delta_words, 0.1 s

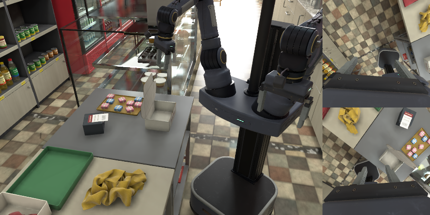R -11 508 1158, -13 99 -2, -51 -5 86, 54. L 335 453 644, 0 100 0, -70 0 72, 110. Base. Camera 1661, -2 54 84, 100 3 0

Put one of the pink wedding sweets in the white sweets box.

R left 30 down 29 away 38 cw 3 tipleft 2 L right 0 tipaway 0 B500500500
